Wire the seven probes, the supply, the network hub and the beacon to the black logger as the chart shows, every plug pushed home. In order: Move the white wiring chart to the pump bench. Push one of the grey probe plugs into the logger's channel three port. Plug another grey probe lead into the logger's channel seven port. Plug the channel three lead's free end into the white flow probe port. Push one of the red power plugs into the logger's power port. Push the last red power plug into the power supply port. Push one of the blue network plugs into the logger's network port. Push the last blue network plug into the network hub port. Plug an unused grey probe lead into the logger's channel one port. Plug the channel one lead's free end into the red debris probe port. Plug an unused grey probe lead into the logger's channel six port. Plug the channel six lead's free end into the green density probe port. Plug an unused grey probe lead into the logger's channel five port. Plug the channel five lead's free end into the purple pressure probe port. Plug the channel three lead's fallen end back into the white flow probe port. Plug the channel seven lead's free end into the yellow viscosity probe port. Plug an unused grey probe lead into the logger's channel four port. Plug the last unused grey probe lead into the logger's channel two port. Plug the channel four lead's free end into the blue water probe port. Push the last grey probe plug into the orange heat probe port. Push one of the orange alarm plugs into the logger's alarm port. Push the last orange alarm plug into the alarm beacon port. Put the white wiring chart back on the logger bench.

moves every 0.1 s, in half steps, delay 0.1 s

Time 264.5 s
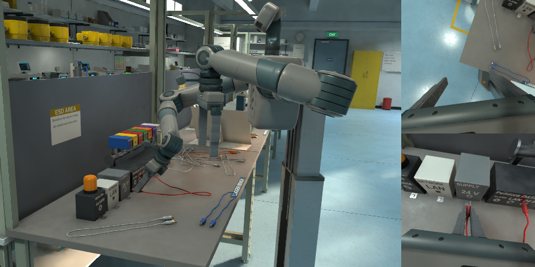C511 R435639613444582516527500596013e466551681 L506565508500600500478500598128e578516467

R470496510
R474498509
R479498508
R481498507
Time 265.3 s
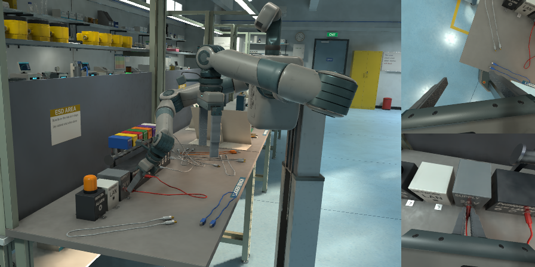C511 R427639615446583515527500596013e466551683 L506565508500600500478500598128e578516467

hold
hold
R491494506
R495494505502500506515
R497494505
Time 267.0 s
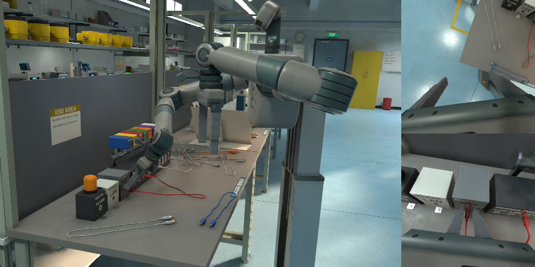C511 R426636615444582515527500596028e466547683 L506562508500600500478500598128e578513467

R501458502e503458495 L503458503e498454501
Le500470500
R502492501 L502490501
hold
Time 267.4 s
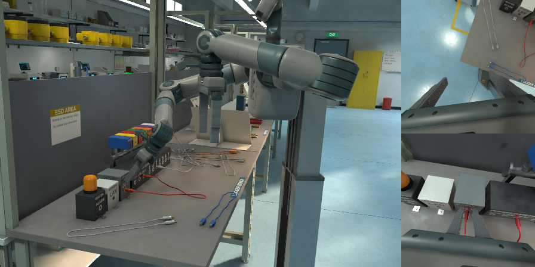C511 R426628615444582515527500596028e466539683 L506554508500600500478500598128e578505467

hold
hold
hold
R514480498 L493514504500492500473
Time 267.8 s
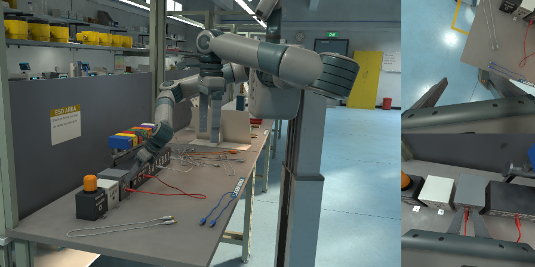C511 R426628615444582516527500596028e466539683 L506555508500600500478500598128e578505467

R528464495 L481538505500482500460
R545452490 L467570509500470500460
R559452488 L458596514500458500460
R580456491499500498500e496484486 L455618525501450502460
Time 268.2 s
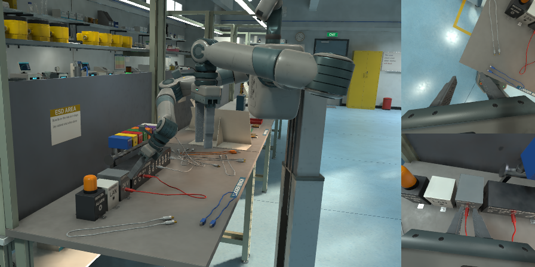C511 R431622614444582515527500596028e465537683 L502563509501600500466500594056e576505467

R594460503499500496500e496486499 L458630536499446502479
R586456543497500490500e491480536 L468634548499446502500
R567448585496502485500e488474586 L477632560499448502500
R549442617497502480500e488462623 L488630570501450502500
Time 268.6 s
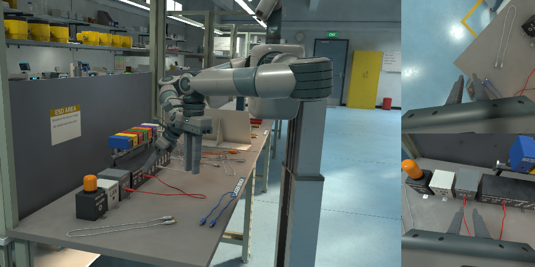C511 R446615616447584514526501597028e464534685 L494587515501600500437501578027e565507467

R540438630496502478500e494452638 L498626577501450502500
R540438632496500476500e504448644 L516618583501452502500
R542438632494500479500e516450649 L536606588501454502500
R545440633494502479500e528450654 L561588593501458502500
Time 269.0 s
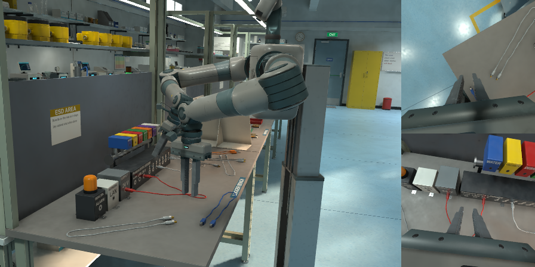C511 R453604639458590511526500596028e463527709 L494610528501600500416501555027e550513469

R547442634497502480500e539452649 L581572598501462502500
R547444634497502480500e551452648 L586562595501466502500
R549448636497500482500e564450651 L576556583501470502500
R549452636495500483500 L553552556500478500500
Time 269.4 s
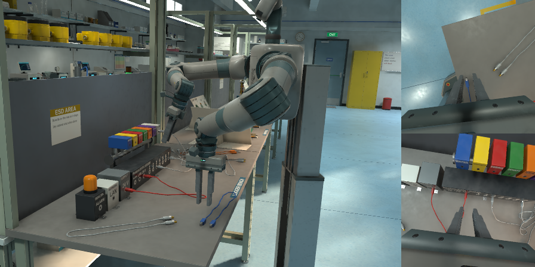C511 R461594662469595508527500596028e469518736 L507623545500600499406500534027e540523473

R553454635496502485500 L529544529
R555456634498502484500 L511530511
R558458636498502486500
R558458636498500486500e638464632 Le498502501
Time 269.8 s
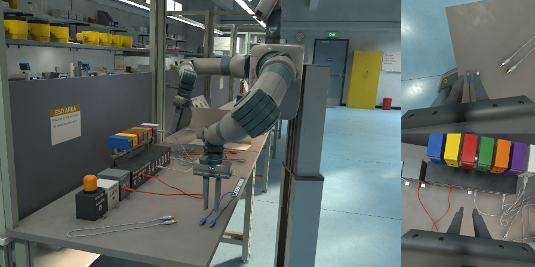C511 R470586686478597506527501596028e485510763 L512631550500600499404500527027e535530476

R558460636496500486500e653468620
R558460636496500486500e664474609
R558460636497502488500
R559460633499500488500
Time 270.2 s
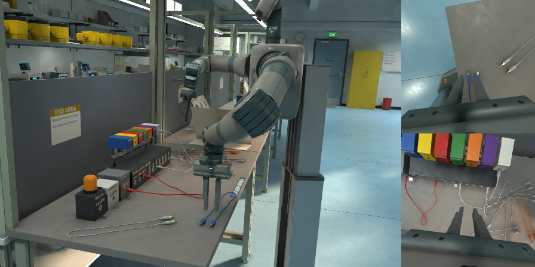C511 R480578711486599503527501596028e512505787 L512631550500600499404500527027e535531476

R557460634499500488500
R557460634498500486500
R557460632498502486500
R555462624499500488500
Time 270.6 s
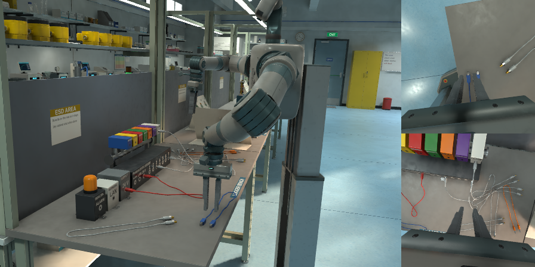C511 R491571735493600501527501596028e545504799 L512631550500600500404500527027e535530476

R549466613499500490500
R539472591500500492500e583514502
R528480565500502494500e551514497
R514488536
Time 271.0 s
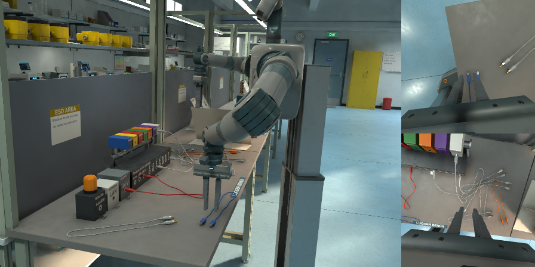C511 R499566754499600499527501596028e569507802 L512631551500600499404500527027e535531476

R506494513501500498500
R503498503
L504500499
hold
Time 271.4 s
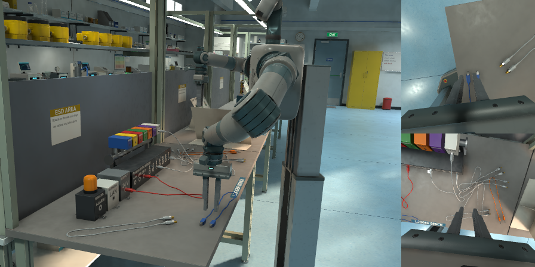C511 R500565757500600499527501596028e572508801 L512631550500600499404500527027e535531476

hold
hold
R501498498 L501500498
R501498496
hold
